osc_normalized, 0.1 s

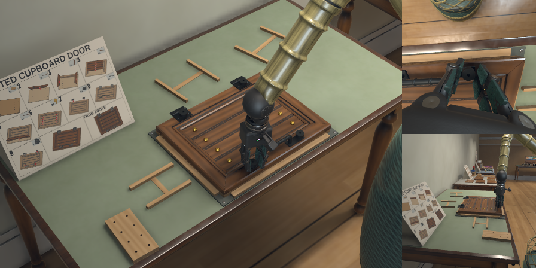R 563 96 64, 0 -1 -100, 35 94 -1, 31. Base. Camera -282 962 1361, 56 -44 -70, -61 -79 1

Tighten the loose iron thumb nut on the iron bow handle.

[0.000, 0.000, 0.000, -0.004, 0.005, 0.328, 0.44, 0.000, 0.000, 0.000]
